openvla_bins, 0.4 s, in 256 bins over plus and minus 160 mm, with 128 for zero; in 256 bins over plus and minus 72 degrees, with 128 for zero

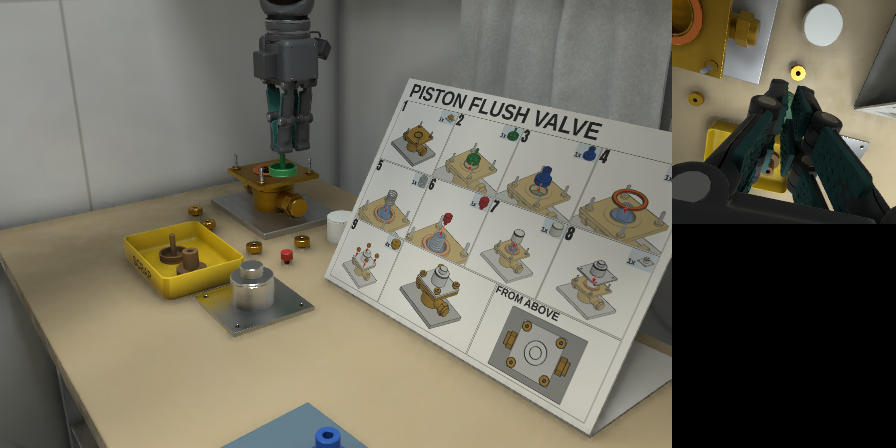R -68 -126 1010, -1 93 38, 56 31 -77, 7. Camera 437, 0 -92 -38

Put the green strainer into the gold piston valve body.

113 102 196 128 128 128 1
